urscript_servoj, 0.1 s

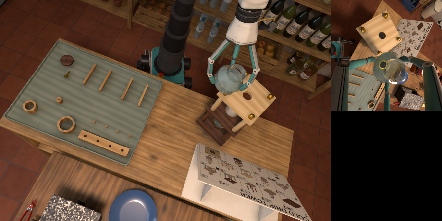R joints 105 23 -87 110 88 -86 109, 574 55 420, 30 12 -95, 90 -37 23, 85, tips 0 -47 199, 42 26 200, -43 26 199. Torso joints 447. Base. Camera 954 -242 1037, -39 14 -91, 2 99 15
servoj([1.8268, 0.4085, -1.5223, 1.9276, 1.5386, -1.4944, 1.8973])
rq_move(131)
set_thumb([0.000, -0.047, 0.199])
set_index([0.042, 0.026, 0.200])
set_middle([-0.043, 0.026, 0.199])
set_torso([0.447])
set_base([0.000, 0.000, 0.0000])

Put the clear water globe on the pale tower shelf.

servoj([1.8301, 0.3168, -1.4718, 1.8842, 1.5133, -1.4406, 1.9206])
rq_move(153)
set_thumb([0.000, -0.030, 0.197])
set_index([0.030, 0.018, 0.199])
set_middle([-0.028, 0.013, 0.197])
